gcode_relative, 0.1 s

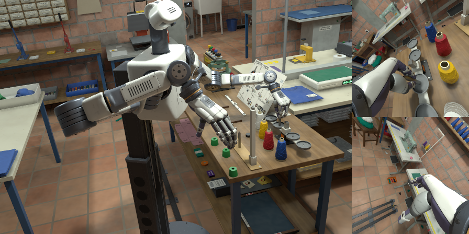R 359 -420 476, 0 -1 -100, 96 -29 0, 96, tips 15 -12 123, 21 106 124, 4 106 125, -13 107 122, -28 104 102. L 529 468 117, 0 0 -100, -72 70 0, 3, tips 15 -36 124, 24 -53 126, 6 -55 125, -10 -43 56, -22 -42 51. Base. Camera 549 -1262 976, -31 84 -44, 95 30 -10

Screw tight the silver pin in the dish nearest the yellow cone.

T2 G91 G1 X-0.3 Y0.2 Z-0.1 A0.1 B0.2 C-10.6 S0.0
